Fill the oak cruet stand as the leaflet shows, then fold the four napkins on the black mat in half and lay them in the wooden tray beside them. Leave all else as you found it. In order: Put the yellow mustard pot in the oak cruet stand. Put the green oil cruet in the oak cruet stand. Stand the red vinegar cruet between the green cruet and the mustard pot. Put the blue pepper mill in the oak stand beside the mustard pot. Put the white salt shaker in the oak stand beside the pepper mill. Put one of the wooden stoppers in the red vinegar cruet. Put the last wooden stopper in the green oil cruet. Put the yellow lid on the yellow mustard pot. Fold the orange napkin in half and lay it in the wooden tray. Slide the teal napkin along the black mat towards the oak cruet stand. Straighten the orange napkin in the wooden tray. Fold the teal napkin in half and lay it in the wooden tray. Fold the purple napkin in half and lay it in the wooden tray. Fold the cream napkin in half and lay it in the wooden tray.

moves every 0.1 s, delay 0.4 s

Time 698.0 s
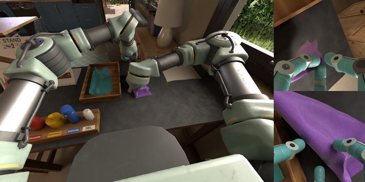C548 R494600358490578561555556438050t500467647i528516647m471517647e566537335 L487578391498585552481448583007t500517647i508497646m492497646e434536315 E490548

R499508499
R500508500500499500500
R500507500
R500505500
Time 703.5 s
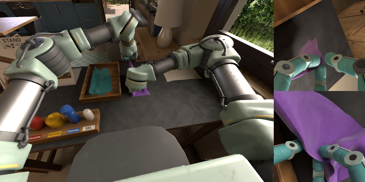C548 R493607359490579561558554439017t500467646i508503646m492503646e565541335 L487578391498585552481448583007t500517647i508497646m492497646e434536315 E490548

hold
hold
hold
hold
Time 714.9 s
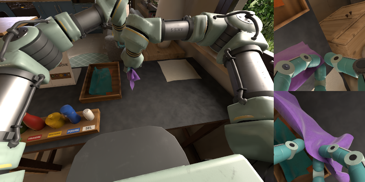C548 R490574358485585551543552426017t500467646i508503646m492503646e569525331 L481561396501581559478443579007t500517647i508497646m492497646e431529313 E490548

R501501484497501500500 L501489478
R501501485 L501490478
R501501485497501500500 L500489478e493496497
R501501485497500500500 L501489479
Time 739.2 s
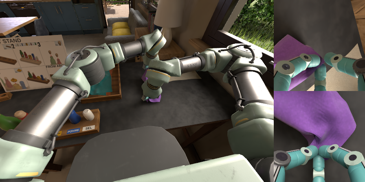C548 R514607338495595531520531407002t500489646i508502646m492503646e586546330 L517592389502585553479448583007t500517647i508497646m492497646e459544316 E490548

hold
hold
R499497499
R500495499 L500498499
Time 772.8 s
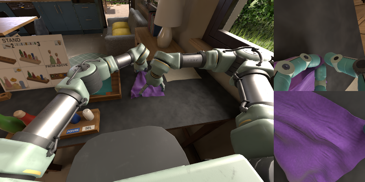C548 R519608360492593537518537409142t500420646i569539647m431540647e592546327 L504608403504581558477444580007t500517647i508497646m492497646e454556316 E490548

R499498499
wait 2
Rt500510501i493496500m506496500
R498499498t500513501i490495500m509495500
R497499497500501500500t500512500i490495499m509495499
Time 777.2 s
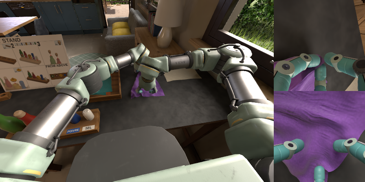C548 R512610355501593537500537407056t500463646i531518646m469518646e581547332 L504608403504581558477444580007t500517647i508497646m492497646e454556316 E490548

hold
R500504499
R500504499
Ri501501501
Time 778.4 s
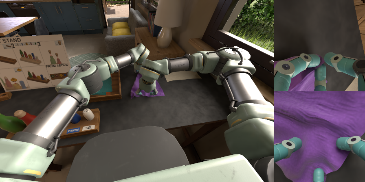C548 R512613355500593537501537407059t500462646i533518646m467518646e581549332 L504608403504581558476444580007t500517647i508497646m492497646e455557317 E490548

R502505498t500511500i489494500m511495500
R503505498t500511500m511495500
R504505498t500504500i490495500m511495500
R504504498t500504500m506499500
R504503497t500501500i498500500m503501500
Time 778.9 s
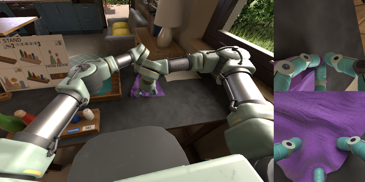C548 R512612355500593538501538407056t500466646i532518647m468517647e581549332 L504608403504581558477444580007t500517647i508497646m492497646e455557317 E490548

R504503498t500508498i490495496m510497496
R504503497t500517493i479489489m522490489
R504503497500501499500t500523489i472485483m530486483
R504500497t500515493i481490489m520490489
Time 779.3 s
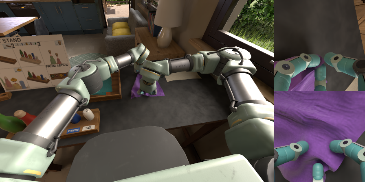C548 R513613354500593538501538407036t500474646i522512647m476511647e582549332 L504608403504581558477444580007t500517647i508497646m492497646e455557317 E490548

R503499497t500503500i494498499m506498499
R502499497t500495504i501502503m498504503
Rt500494504i503503504m497505504
Rt500495503m496505504
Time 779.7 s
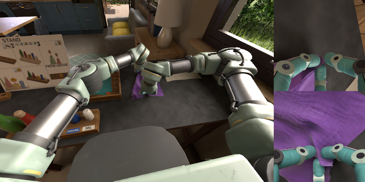C548 R515614353501593537501537407003t500490640i508504640m491502639e583550331 L504608403504581558477444580007t500517647i508497646m492497646e454556316 E490548

Ri503502503m496504503
Rt500498501i503502502
Rt500499501i503502502m497503502
Rt500499501i504502502m496503502
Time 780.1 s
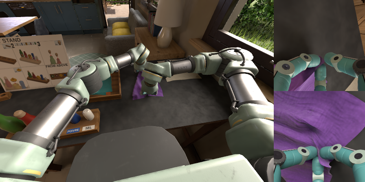C548 R515615353501593538501538407009t500486644i510505643m490505643e584550331 L504608403504581558477444580007t500517647i508497646m492497646e454556317 E490548

Rt500499501
R499498499
R499497499i504502502
hold
R499496499m497502502
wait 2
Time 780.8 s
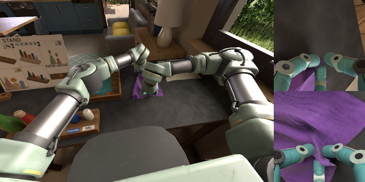C548 R515614353501593538501538407014t500483646i512507645m487507644e584549331 L504608403504581558477444580007t500517647i508497646m492497646e454556317 E490548

R499498498t500494501i506504501m494504501
Rm495503501
Rm495503501
R499499499m496503501
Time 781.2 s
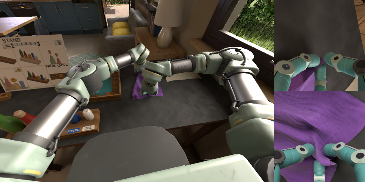C548 R515614353501593538501538407018t500482646i514508646m485508646e584549331 L504608403504581558477444580007t500517647i508497646m492497646e454556316 E490548

Ri502502501m496503501
Rt500486500i491495501m508496501
Ri491496501
Ri491496501m509496501
Ri490495498m510495499
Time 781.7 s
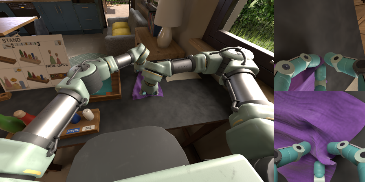C548 R515613353501593538501538407028t500477647i519511646m481511646e584549331 L504608403504581558477444580007t500517647i508497646m492497646e454556316 E490548

hold
Ri497499498m501500499
Ri503502499m497502499
Ri505503500m495503499
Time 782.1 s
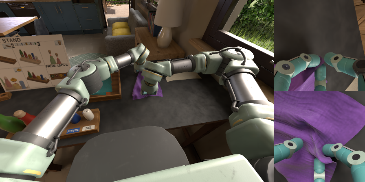C548 R515613353501593538501538407025t500463647i510506648m490506647e584549331 L504608403504581558477444580007t500517647i508497646m492497646e454556317 E490548

hold
hold
Ri502501500
Ri501501500
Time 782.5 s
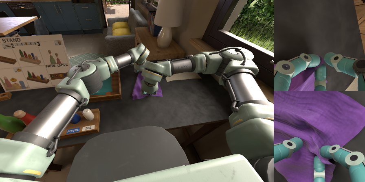C548 R515613353501593538501538407024t500463647i510506646m490506646e584549331 L504608403504581558477444580007t500517647i508497646m492497646e454556316 E490548

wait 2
R499498497
R499498496
R499498495
R500498494
R500498494
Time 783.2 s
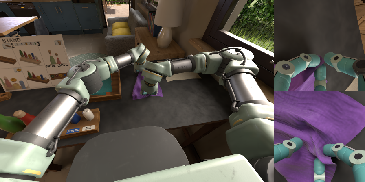C548 R515613353501593538501538407029t500463647i513507647m487507646e584549331 L504608403504581558477444580007t500517647i508497646m492497646e454556316 E490548

R500498494
hold
hold
hold
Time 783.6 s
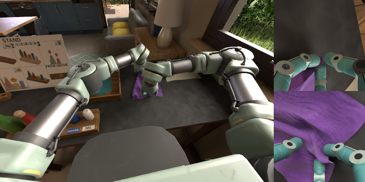C548 R515613352501593538501538407029t500463647i513508647m487508646e584549331 L504608403504581558477444580007t500517647i508497646m492497646e454556316 E490548

hold
R499499500500498500500
R499499501500497500500
R500499502500495501500
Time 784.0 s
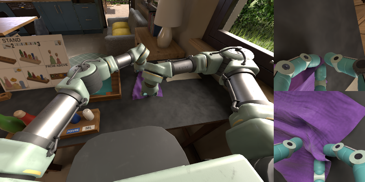C548 R515613351501593538501538407029t500463647i513508647m487508646e584549331 L504608403504581558477444580007t500517647i508497646m492497646e454556316 E490548

R500499502500494501500
R500498502500494501500
R500498502500495500500
hold
R499499500500498500500
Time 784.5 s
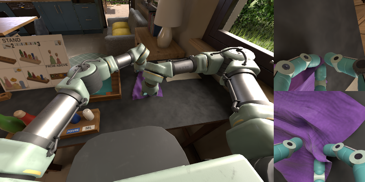C548 R515613351499593538505538407029t500463647i513508647m487508646e585549330 L504608403504581558477444580007t500517647i508497646m492497646e454556316 E490548

hold
hold
hold
hold
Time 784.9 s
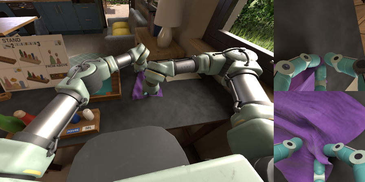C548 R515613352497593537509537408029t500463647i513508647m487508646e586549330 L504608403504581558477444580007t500517647i508497646m492497646e454556316 E490548

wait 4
Ri496498500m503498500
hold
Ri496498499m504498500
Ri495497498m505498499
Ri495497498m505497499
Ri495497498m505497498
Rm505497498
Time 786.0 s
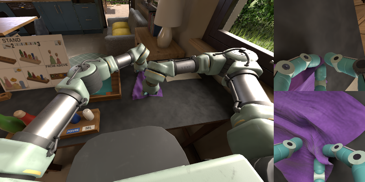C548 R515613352497593537509537408025t500463647i510506647m489506647e586549330 L504608403504581558477444580007t500517647i508497646m492497646e454556316 E490548

hold
hold
R499497499m504499498 L499498498
R499496499 L499497498
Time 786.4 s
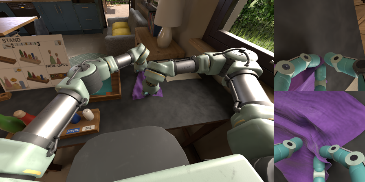C548 R515613352497593537509537408020t500463647i508503646m492503646e586549330 L504608403504581558477444580007t500517647i508497646m492497646e454556316 E490548

R499493499 L499495499
R499491499500500501500 L498492499
R499489499 L498491499
R499488499 L499490499
R499487498500499501500e500492499 L499491499
R499487498 L498490500e504501499
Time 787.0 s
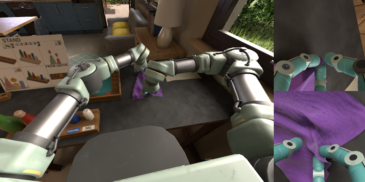C548 R515612352497593537509537408020t500463647i508503646m492503646e586548330 L504607403504581558476444580007t500517647i508497646m492497646e454556316 E490548

R499487499 L498490500
R499488499 L498490499
R499488499 L498491499
R499487499500500501500 L498490499
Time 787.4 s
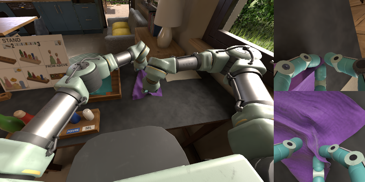C548 R515608352495593537509538408020t500463647i508503646m492503646e587546329 L504605404504581558477444580007t500517647i508497646m492497646e454554317 E490548

R499487499 L498490500
R499488499 L498491500
R499491499 L499492499
R499493499500499500500 L499494499
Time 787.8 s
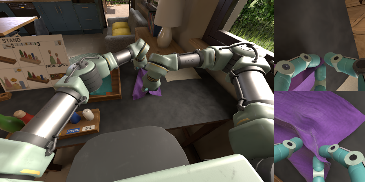C548 R515605352495593537509537408020t500463647i508503646m492503646e587544329 L504602404504581558477444580007t500517647i508497646m492497646e454554317 E490548

hold
hold
hold
hold
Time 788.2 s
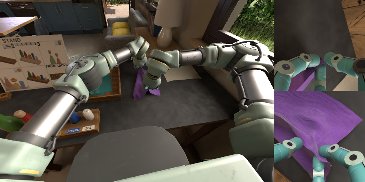C548 R515602352494593537509537408020t500463647i508503646m492503646e588542329 L503600404504581558477444580007t500517647i508497646m492497646e455553317 E490548

hold
hold
L499498497
hold
L499498497
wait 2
R499497499 L499497498
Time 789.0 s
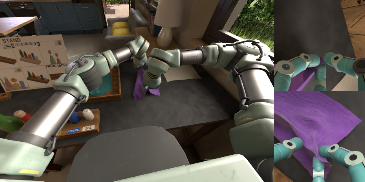C548 R515602352494593537510537408020t500463647i508503646m492503646e588542329 L503600404504581558477444580007t500517647i508497646m492497646e455552317 E490548

R499495498 L498495498
R498491498 L497492498
R497488498500500501500 L496489499
R495485498499499501500 L495485499
R495483498 L495483499
R495481498 L494481499
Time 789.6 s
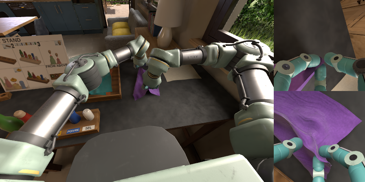C548 R515601352494593537510537408020t500463647i508503646m492503646e588542329 L503599404504581558477444580007t500517647i508497646m492497646e454552317 E490548

R495481497500499500500 L494481499
R495480497500499501500 L494481499
R495481497499499501500 L495481499
R495480498499499501500 L494481500
